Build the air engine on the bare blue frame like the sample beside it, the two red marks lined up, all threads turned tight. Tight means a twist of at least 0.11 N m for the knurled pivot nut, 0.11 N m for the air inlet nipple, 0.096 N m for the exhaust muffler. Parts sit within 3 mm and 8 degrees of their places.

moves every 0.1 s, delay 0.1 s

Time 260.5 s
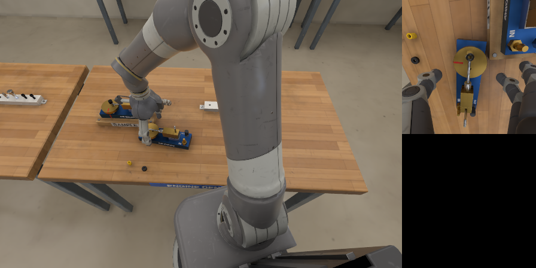C557 R456660362502600496519504598145t500414679i530593677m500582680r470624657e515530316

Rt500488496m500511497
hold
R500497500t500502499i500495500m500500499
R501485500500498500500t500504502i500495502m500497501r500499501
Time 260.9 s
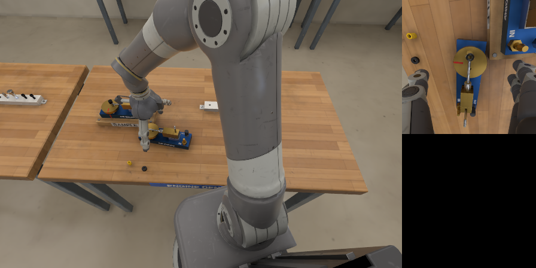C557 R456660362502600496519504598152t500409676i530590678m500589678r470624657e515530315

R501472500500495500500t500502500i500498500m500498500r500501500
R502463500500488500500t500505502i500496501m500496501r500499501
R504461500500480501500t500513504i500490503m500490503r500494505
R506466500500471501500t500500499i500499500m500499500r500499500
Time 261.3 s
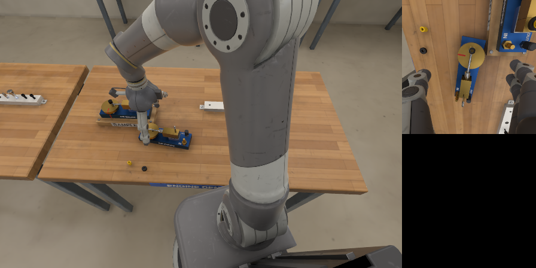C557 R458645362502600497500503600145t500415678i530583680m500583680r470621660e519526307

R507472500500464501500t500506501i500496501m500496501r500500499
R507482501500461501500t500495498i500504498m500504498r500507494
R507492501500460501500t500503500i500497500m500497500r500504497
R507501500500460501500t500494497i500505498m500505498r500508493
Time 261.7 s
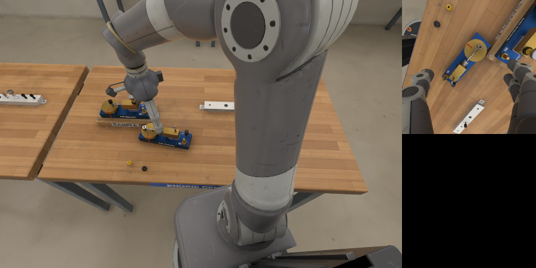C557 R460636363501600499444502583143t500416678i530582680m500582680r470621661e523524301

R507509500500461501500r500504496
R507519501501464501500e506503509
R506528501501469500500
R505533501500477500500
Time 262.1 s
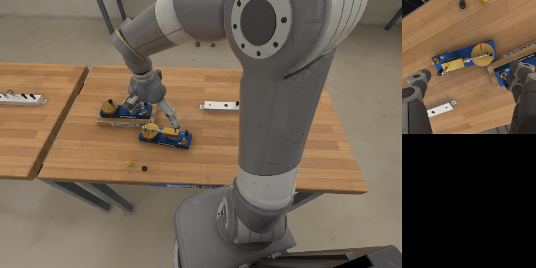C557 R464646363501600500407501537150t500412676i530586678m500586678r470624657e525525305

R502534499500485500500
R501531499501493501500
R501526500
R501519500500500500500
